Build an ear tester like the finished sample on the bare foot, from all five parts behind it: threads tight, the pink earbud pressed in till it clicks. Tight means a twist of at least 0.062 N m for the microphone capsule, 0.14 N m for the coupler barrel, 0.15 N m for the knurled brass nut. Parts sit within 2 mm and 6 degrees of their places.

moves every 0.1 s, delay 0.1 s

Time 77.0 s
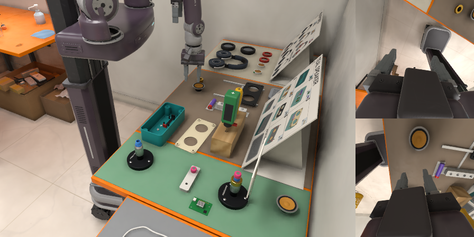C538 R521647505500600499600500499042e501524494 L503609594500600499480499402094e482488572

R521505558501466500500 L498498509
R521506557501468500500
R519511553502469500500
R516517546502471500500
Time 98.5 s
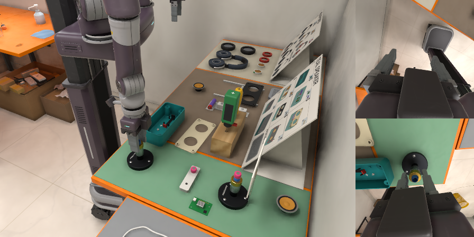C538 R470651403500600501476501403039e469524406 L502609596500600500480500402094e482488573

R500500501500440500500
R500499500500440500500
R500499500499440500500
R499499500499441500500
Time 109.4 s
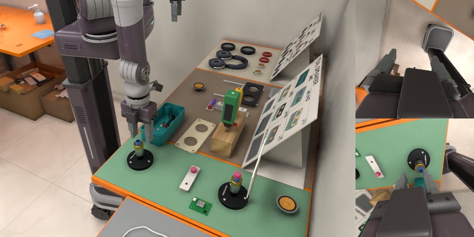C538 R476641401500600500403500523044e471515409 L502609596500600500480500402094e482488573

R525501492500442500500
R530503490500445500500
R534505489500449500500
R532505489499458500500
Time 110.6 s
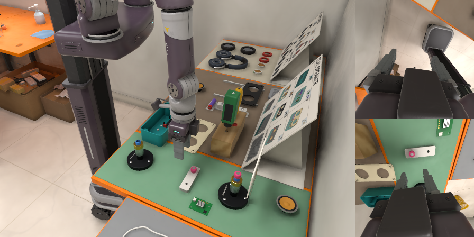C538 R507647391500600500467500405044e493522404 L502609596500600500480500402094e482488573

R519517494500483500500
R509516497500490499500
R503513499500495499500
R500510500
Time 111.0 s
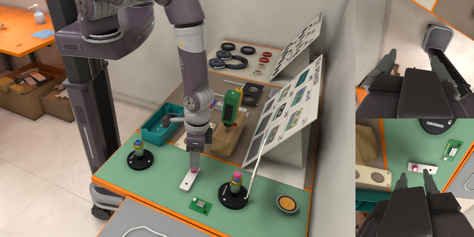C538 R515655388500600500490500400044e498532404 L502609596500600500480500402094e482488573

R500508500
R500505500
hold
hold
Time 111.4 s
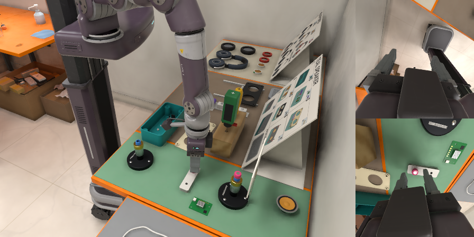C538 R515658388500600500490500400044e499534404 L502609596500600500480500402094e482488573

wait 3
R498499501
hold
hold
R499499500
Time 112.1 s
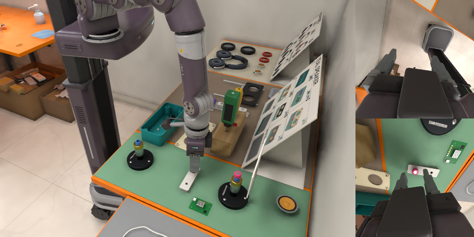C538 R515658388500600500490500400044e499534404 L502609596500600500480500402094e482488573

hold
R499501500500500500486
R498506500
R498511500
R498513500
R499511500
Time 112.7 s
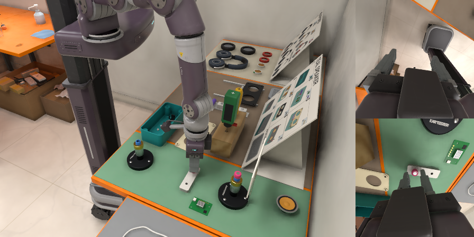C538 R514660388500600500490500400030e499537403 L502609596500600500480500402094e482488573

R499508500
R499504500
R499502501
hold
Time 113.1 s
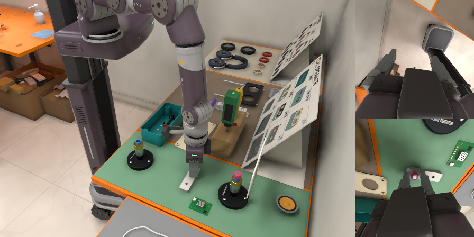C538 R514664388500600500490500400030e499541403 L502609596500600500480500402094e482488573

hold
hold
R499499500500500500470
hold
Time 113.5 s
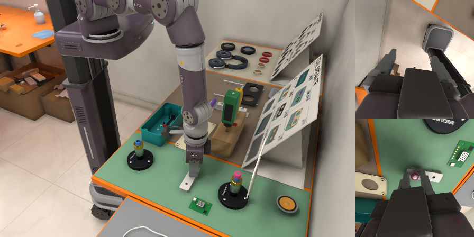C538 R514665388500600500490500400030e499541403 L502609596500600500480500402094e482488573

hold
hold
R499495500
R499487500
R496476501
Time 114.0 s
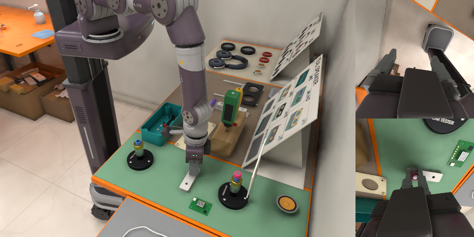C538 R514663388500600500490500400019e499539403 L502609596500600500480500402094e482488573

R490464503
R477460508500500500500
R460467514
R448476517
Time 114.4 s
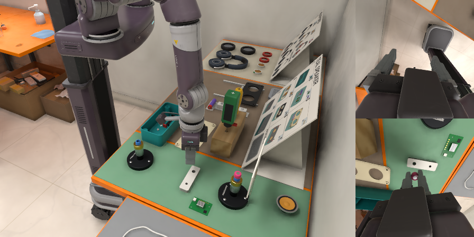C538 R509651390501600499490500400019e495527404 L502609596500600500480500402094e482488573

R443481518
R443484519
R445487519
R452490516500500501500
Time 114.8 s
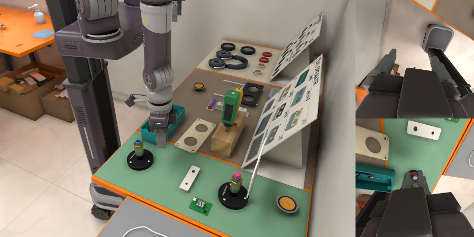C538 R487642398501600500490500400019e484515401 L502609596500600500480500402094e482488573

R463494513
R475499508
R488505504
R496508502
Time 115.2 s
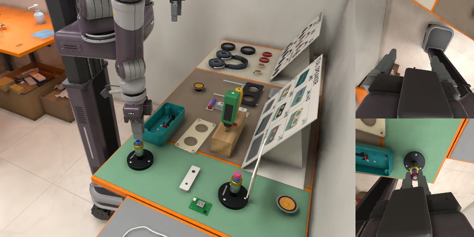C538 R471639403501600500490500400019e474513397 L502609596500600500480500402094e482488573

hold
hold
hold
hold
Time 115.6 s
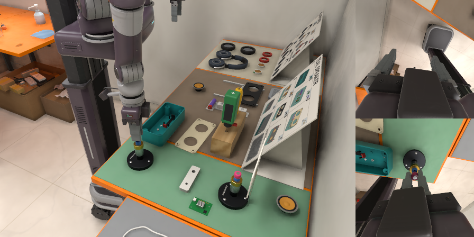C538 R470641403500600500490500400019e474515396 L502609596500600500480500402094e482488573

R499500500
R500502501
R500503501
R500503500
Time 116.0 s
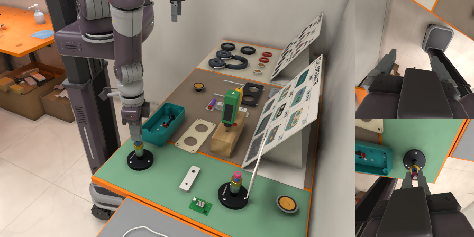C538 R470642404500600500490500400019e474516396 L502609596500600500480500402094e482488573

R500504500
R500504500
R500504500
R499504500
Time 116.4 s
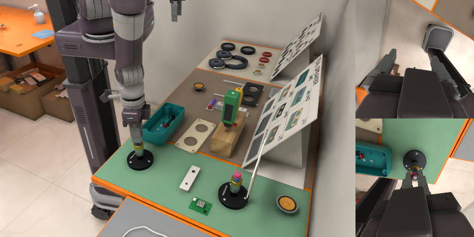C538 R470644404500600500490500400019e475518395 L502609596500600500480500402094e482488573

R499504501
R499503501
hold
R500502500
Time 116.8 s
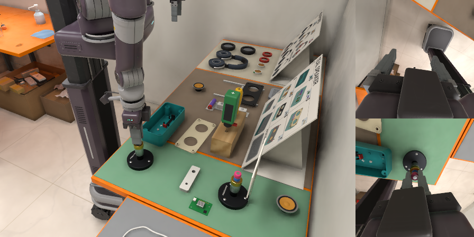C538 R470645404500600500490500400019e475519394 L502609596500600500480500402094e482488573

hold
hold
R500500500
hold
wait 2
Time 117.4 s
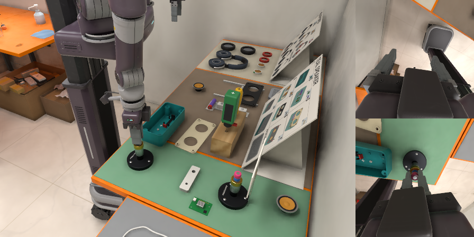C538 R470645404500600500490500400019e475519394 L502609596500600500480500402094e482488573

hold
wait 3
R500499500500500500521
hold
hold
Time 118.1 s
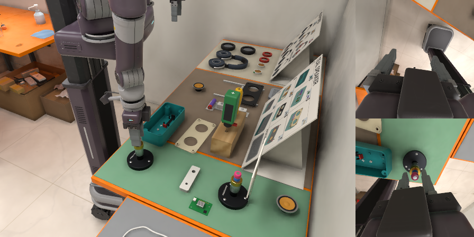C538 R470645403500600500490500400040e475519394 L502609596500600500480500402094e482488573

hold
R499499501
R499494501
R499487500
R500473499
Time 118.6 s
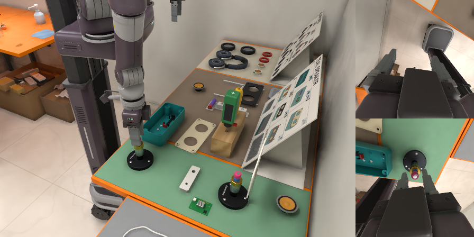C538 R470643404500600500490500400040e474516396 L502609596500600500480500402094e482488573

R502460497
R505456491
R507460486
R507472487
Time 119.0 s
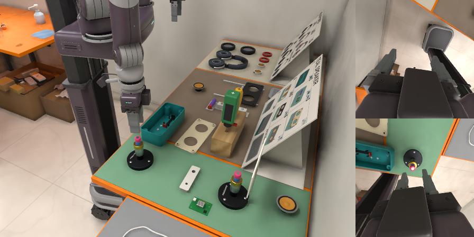C538 R472626400500600499490499400040e469499406 L502609596500600500480500402094e482488573

R506482489
R503491494
Re497499505 Le500500501
hold
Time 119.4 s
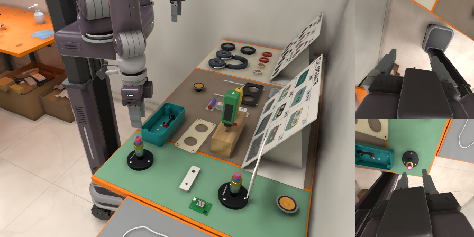C538 R473621397500600500490500400040e468495409 L502609596500600500480500402094e482488573

hold
hold
hold
R500501499
R501501499
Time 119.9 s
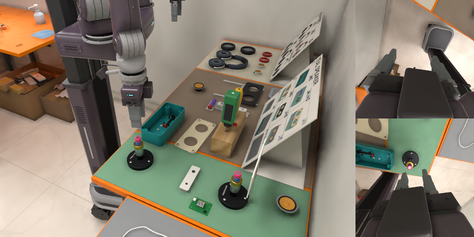C538 R473621397500600500490500400040e467495410 L502609596500600500480500402094e482488573

hold
hold
hold
hold
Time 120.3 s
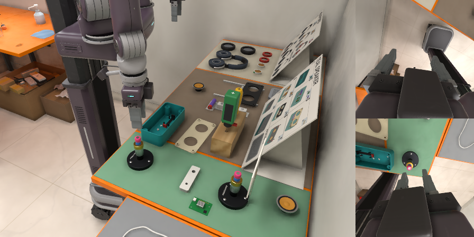C538 R474621397500600500490500400040e467496409 L502609596500600500480500402094e482488573

hold
hold
hold
hold
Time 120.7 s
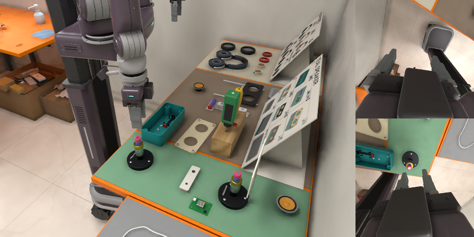C538 R474621397500600500490500400040e467496409 L502609596500600500480500402094e482488573

hold
hold
hold
hold
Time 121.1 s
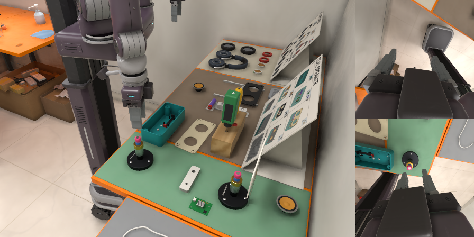C538 R474621397500600500490500400040e467496409 L502609596500600500480500402094e482488573

done
